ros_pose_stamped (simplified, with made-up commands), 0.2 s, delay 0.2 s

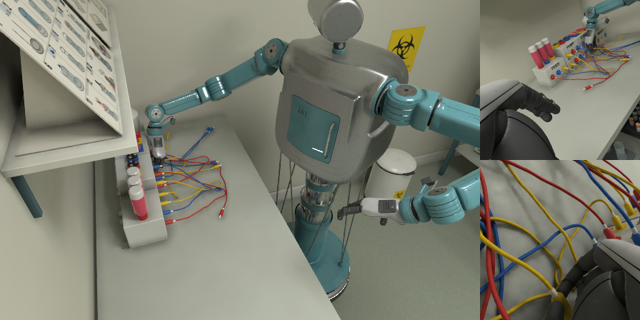R 487 -495 36, 14 -32 -94, 34 90 -26, 1, tips 19 36 106, 19 57 108, 6 45 63. L 291 328 250, -18 -34 -92, -64 75 -15, 96, tips 15 12 123, 21 -106 124, 4 -106 125. Base. Camera 956 577 978, -51 -58 -64, -75 66 0
right_pose: {position: {x: 0.4871, y: -0.4946, z: 0.0360}, orientation: {x: 0.162, y: 0.970, z: -0.151, w: 0.096}}
right_gripper: {position: 0.0005}
right_thumb: {thumb_x: 0.0189, thumb_y: 0.0355, thumb_z: 0.1056}
right_index: {index_x: 0.0187, index_y: 0.0572, index_z: 0.1080}
right_middle: {middle_x: 0.0065, middle_y: 0.0449, middle_z: 0.0627}
left_pose: {position: {x: 0.2910, y: 0.3275, z: 0.2504}, orientation: {x: 0.325, y: -0.926, z: 0.131, w: 0.143}}
left_gripper: {position: 0.0960}
left_thumb: {thumb_x: 0.0152, thumb_y: 0.0120, thumb_z: 0.1231}
left_index: {index_x: 0.0212, index_y: -0.1057, index_z: 0.1242}
left_middle: {middle_x: 0.0041, middle_y: -0.1062, middle_z: 0.1253}
base: {forward: 0.0000, left: 0.0000, turn_left: 0.000}

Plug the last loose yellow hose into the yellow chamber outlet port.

right_pose: {position: {x: 0.5051, y: -0.5026, z: 0.0420}, orientation: {x: 0.162, y: 0.969, z: -0.156, w: 0.104}}
right_gripper: {position: 0.0000}
right_thumb: {thumb_x: 0.0216, thumb_y: 0.0629, thumb_z: 0.0855}
right_index: {index_x: 0.0248, index_y: 0.0304, index_z: 0.0860}
right_middle: {middle_x: 0.0065, middle_y: 0.0449, middle_z: 0.0628}
left_pose: {position: {x: 0.2917, y: 0.3273, z: 0.2500}, orientation: {x: 0.325, y: -0.926, z: 0.131, w: 0.143}}
base: {forward: -0.0002, left: 0.0001, turn_left: 0.000}
